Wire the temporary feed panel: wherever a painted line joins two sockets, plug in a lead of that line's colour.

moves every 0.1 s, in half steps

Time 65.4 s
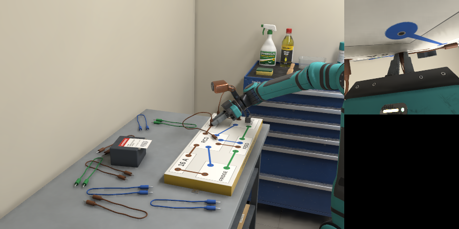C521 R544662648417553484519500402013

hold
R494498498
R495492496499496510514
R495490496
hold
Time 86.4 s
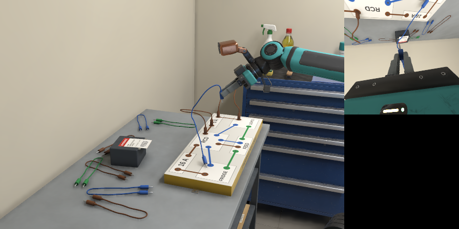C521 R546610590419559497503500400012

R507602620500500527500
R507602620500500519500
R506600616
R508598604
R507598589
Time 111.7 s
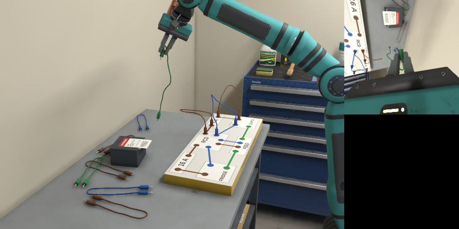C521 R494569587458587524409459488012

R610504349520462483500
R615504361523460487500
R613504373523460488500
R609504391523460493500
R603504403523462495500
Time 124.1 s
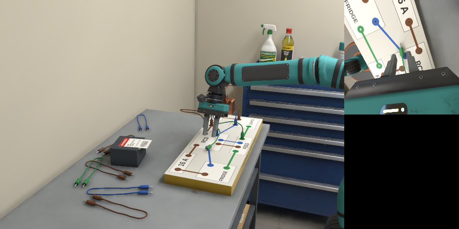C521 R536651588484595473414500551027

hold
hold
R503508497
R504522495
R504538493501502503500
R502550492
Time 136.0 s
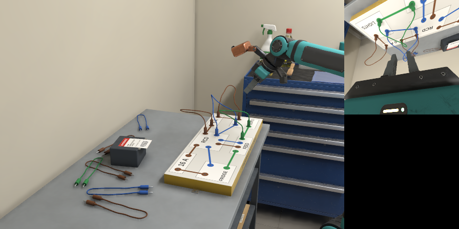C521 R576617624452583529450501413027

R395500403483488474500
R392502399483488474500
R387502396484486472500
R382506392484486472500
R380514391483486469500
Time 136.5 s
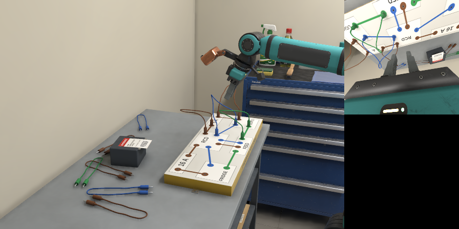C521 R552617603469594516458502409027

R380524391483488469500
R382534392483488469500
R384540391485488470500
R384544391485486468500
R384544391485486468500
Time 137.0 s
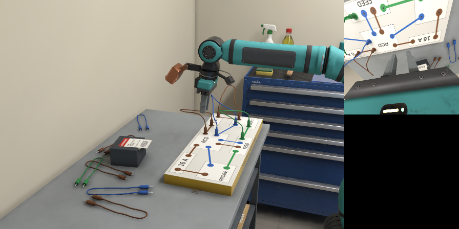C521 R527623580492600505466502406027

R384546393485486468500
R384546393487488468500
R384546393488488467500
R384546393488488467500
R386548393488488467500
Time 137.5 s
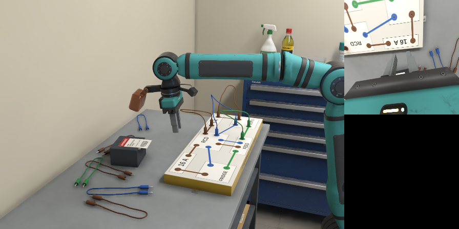C521 R502633557517598498475502403027

R389554396488488467500
R396564401490488467500
R405574412492488468500
R421584426493490470500
R442586445495492477500
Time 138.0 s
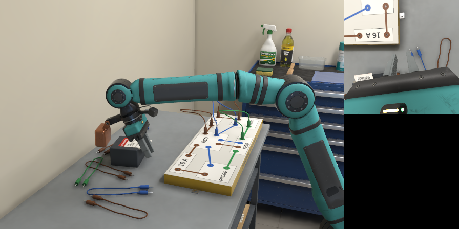C521 R480647537541591494484501401027

R463580465497496484500
R480562479497498491500
R492542491
R497524497
hold
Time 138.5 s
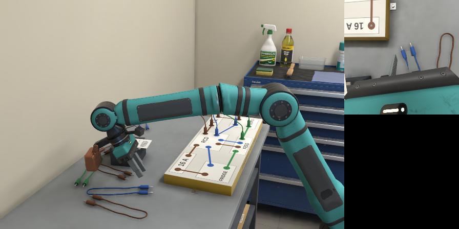C521 R475660532549587494486501401027

hold
hold
hold
R503514497
R504532495
R504550493
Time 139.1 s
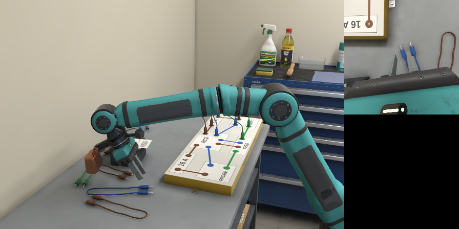C521 R475663531548587494486500401027

R504558495
R503548497499500502500
R503532499
hold
R503504499
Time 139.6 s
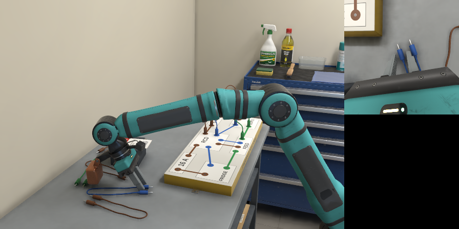C521 R475673531548587493486500401027

hold
R503498499500500500474
hold
hold
hold
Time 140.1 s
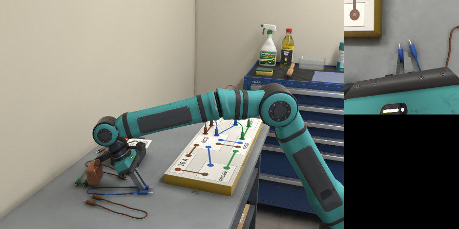C521 R475673531548587493486500401012

hold
hold
R502480501
R504458499501500503500
R513420494503500505500
R525388487501502509500
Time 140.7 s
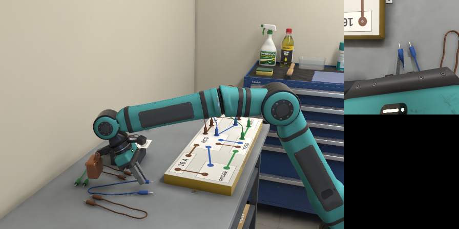C521 R476665530547588494486501401012

R538360479501502515500
R550346474503502522500
R561340469505502525500
R563340468506504527500
R564340466505504529500
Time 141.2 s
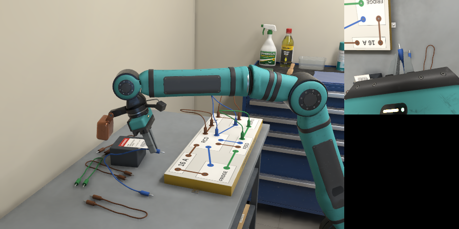C521 R487632524531595496484501401012

R562340465505504531500
R556342470505504531500
R548348476505504529500
R533366481505504529500
R521384488505504529500
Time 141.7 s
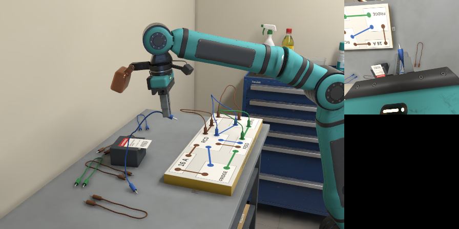C521 R497600519508600499481500402012

R511402493505504529500
R505414497507504530500
R508416501507504530500
R517412506507504530500
R535406516507504532500
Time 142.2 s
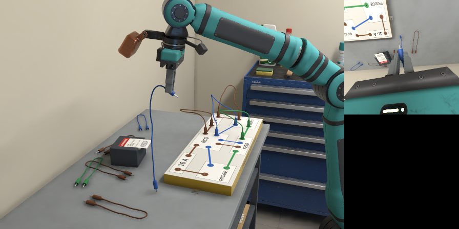C521 R499581518486599504478500403012

R551410525507504530500
R567430534507504530500
R577454540507504530500
R584480544509502530500
R586494545509502530500
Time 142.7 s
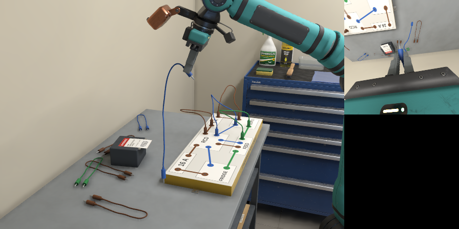C521 R514570526465593509475500403012

R586502545508502526500
R586506545506504521500
R586510545504502514500
R586516545501502509500
R584532551502500507500
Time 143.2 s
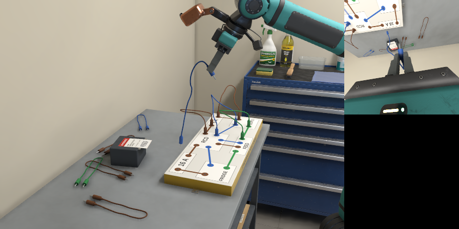C521 R530572535454588513474500404012

R583552556502502507500
R576574569504502512500
R569590579506502521500
R561598589509502530500
R555602596511504537500
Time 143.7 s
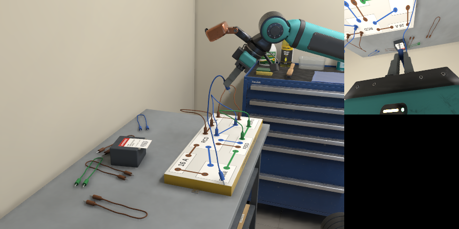C521 R546590553442580516473499404012

R552602599514504540500
R549602600514504540500
R549596596515504538500
R545590593513504536500
R544586590511504531500
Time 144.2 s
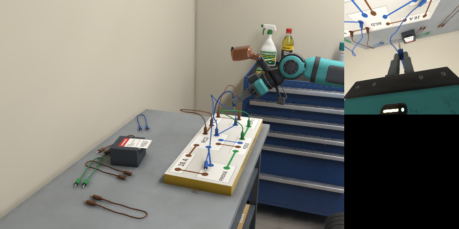C521 R556611573422558523471500404012

R542586590509504524500
R542584591507504517500
R544584592505504510500
R542584591503502505500
R538590584
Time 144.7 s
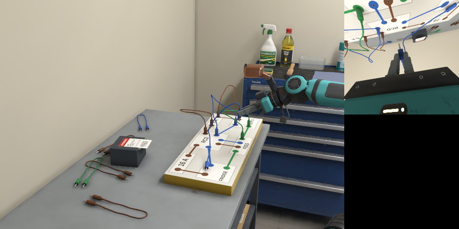C521 R565630592417548527470500405012

R533592572
R523588552
R515576532
R507556517
R504536508
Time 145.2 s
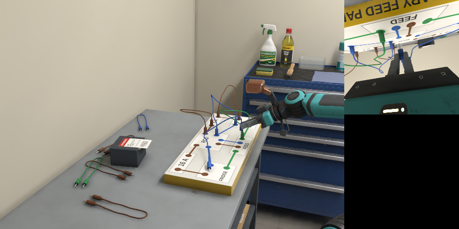C521 R569647601417548527470500405012

R501518503
R502508501
hold
hold
hold
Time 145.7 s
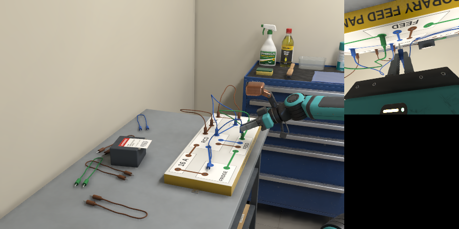C521 R569649601417548527469500405012

hold
hold
R499508502
R499518502
R497530501
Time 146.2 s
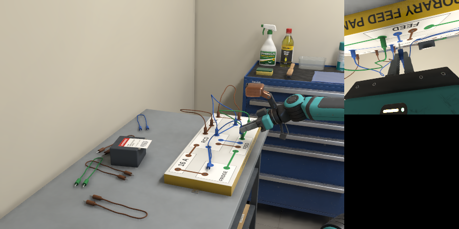C521 R569650601417548527469500405012

R497534501
R499532502
R501528503
R502524501
R502524501
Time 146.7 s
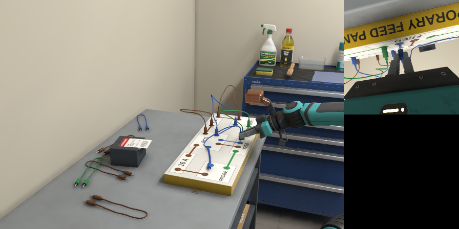C521 R568657601416548527470500405012

R502528501
R501532503
R501528503
R501528503
R501522503
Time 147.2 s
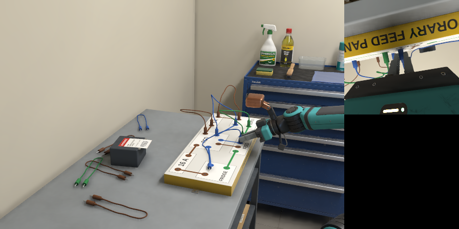C521 R568660601415546527470500405012

hold
hold
R501508503
R501498503498500493515
R501494503
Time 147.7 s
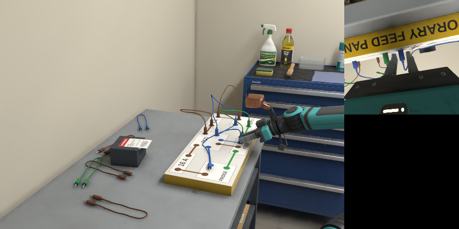C521 R568660601416547527470500405027

hold
hold
hold
hold
R506494500
R514488496
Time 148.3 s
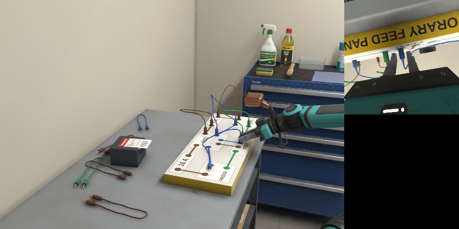C521 R569659601417548527470500405027

R525474494498502499500
R533458490497506495500
R535436488494512487500
R533416490488516479500
R523400493483522474500
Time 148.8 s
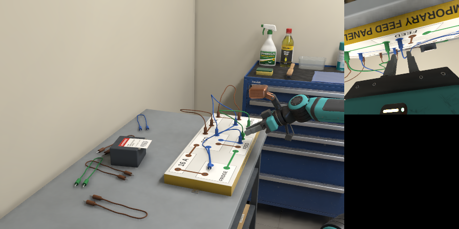C521 R575650598421554529465499406027

R513392498481526468500
R505386497476530465500
R503380499473534462500
R491390489469540458500
R477410474466542457500
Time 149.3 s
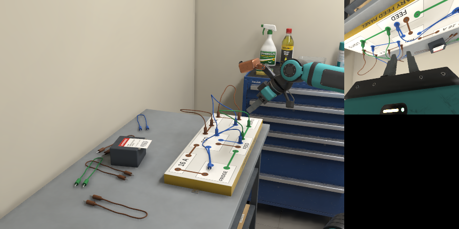C521 R576625597446578532444495417027

R456446454463544458500
R441480436461544460500
R429514422457546463500
R422538416455546464500
R421556413452546467500
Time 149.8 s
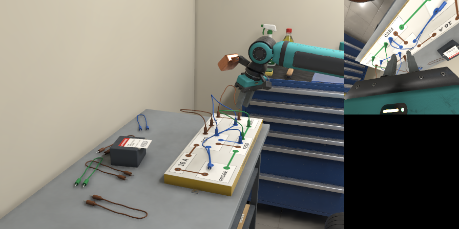C521 R564621584481596519418495442027

R421564413449546471500
R421568413449546475500
R421566413448546479500
R422564411449544483500
R422560411450544486500
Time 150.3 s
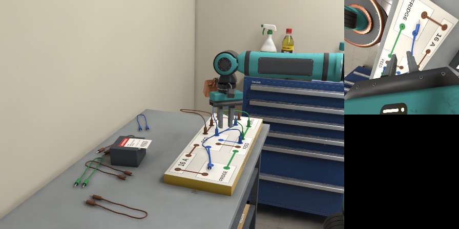C521 R547634565501599486403497475027

R426556417453542491500
R435554428456540494500
R450552446459534497500
R468548464465530499500
R483540480475522500500
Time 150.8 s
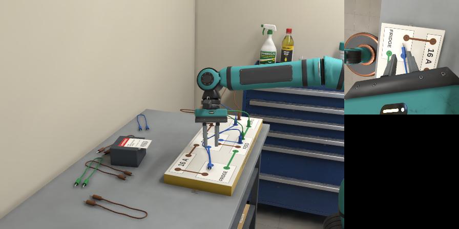C521 R534646551498590457400500504027

R494530492
R499518496
hold
hold
hold
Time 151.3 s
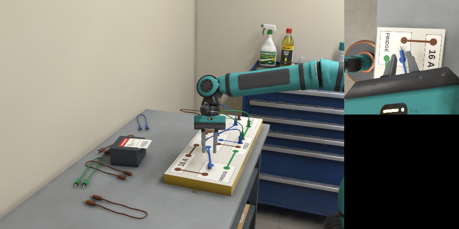C521 R533650550496587452400500509027

R503508499
R503522497
R504538495
R504550493
R504548495
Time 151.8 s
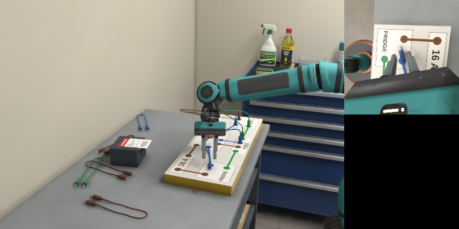C521 R533657549496587452400500509027

R503542497
R501528498
R500518500
hold
R502502501
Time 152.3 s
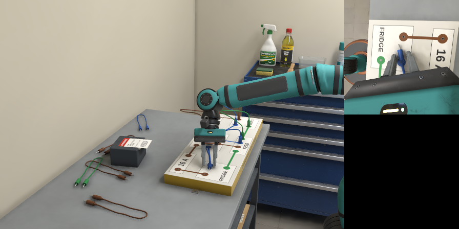C521 R533663549496587452400500509027

hold
R503498499501500503473
hold
hold
R503498499500500500500
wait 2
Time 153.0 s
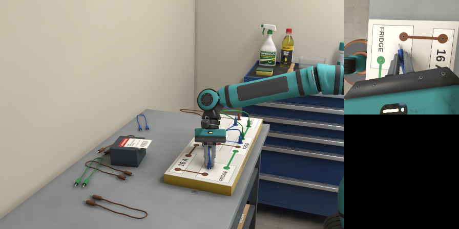C521 R533663549495588452400499509013

R502490501
R504478506
R507458517506500500500
R512436529515500499500
R517410545527500496500
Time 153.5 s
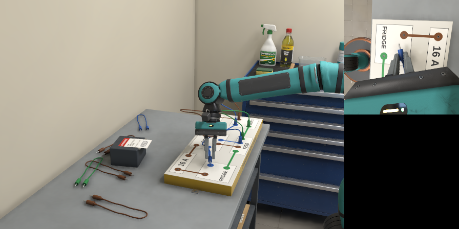C521 R534655553495590456400499509013

R522388560537502495500
R526376574548502495500
R530374583554502495500
R532384595559502494500
R535402606561502493500
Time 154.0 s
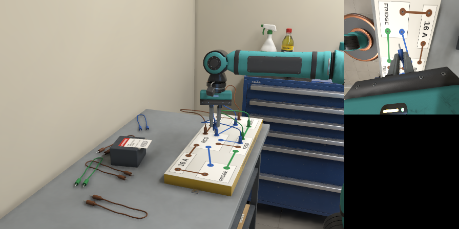C521 R539630570498600492401499510013

R539428624561502493500
R545450639561502493500
R548470650559502492500
R551478653561502493500
R549486653561502493500
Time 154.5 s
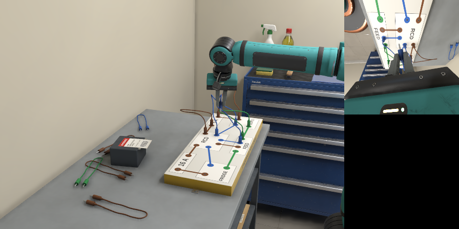C521 R548621601503594535401499512013

R548492644561502493500
R535510610562502491500
R522532568562502491500
R503562509562502491500
R490584465558502491500
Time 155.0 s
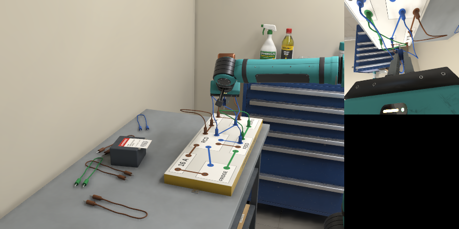C521 R553627617510569572401500514013

R481596443549500493500
R481594443537500495500
R488582458524500497500
R495566475
R499546489504500499500
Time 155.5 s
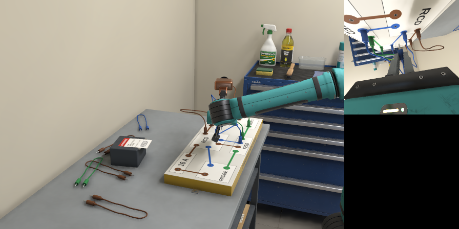C521 R550646608511550586401499513013

R501530496
hold
hold
hold
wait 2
R502508501
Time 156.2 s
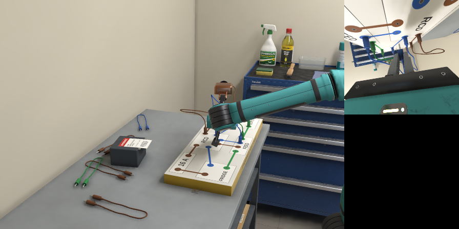C521 R550648608511550586401499513013

R501520503
R501532503501500498500
R501534503
R502532501
R503526499
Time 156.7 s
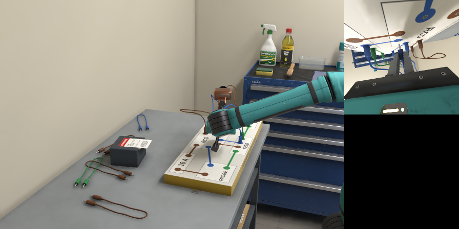C521 R550655608512550586401500513013

R503524499
R501524498
R500528500
R500530500
R500528500497500501500
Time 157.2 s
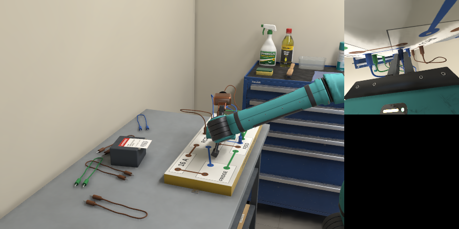C521 R550660608512549587401500514013

R500526500
hold
R501520503
hold
hold
